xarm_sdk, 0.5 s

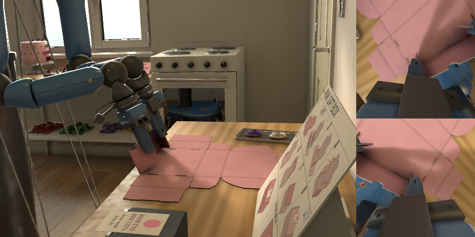R 441 -123 66, 38 0 -93, 68 -68 27, 2. L 440 23 67, 38 0 -93, -66 -70 -27, 2. Base. Camera 807 -1195 435, -24 94 -25, 97 24 -4
right.set_servo_cartesian([441.2, -122.8, 66.3, 163.5, -14.8, 49.2])
right.set_gripper_position(18)
left.set_servo_cartesian([439.7, 22.5, 66.5, -163.5, -15.1, -47.8])
left.set_gripper_position(20)
base.move(0.0, 0.0, 0.0)

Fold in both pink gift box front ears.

right.set_servo_cartesian([419.0, -109.0, 57.3, 158.6, -5.5, 76.4])
right.set_gripper_position(0)
left.set_servo_cartesian([418.3, 9.1, 56.7, -158.7, -5.9, -75.1])
left.set_gripper_position(0)
base.move(0.1, 0.0, 0.0)
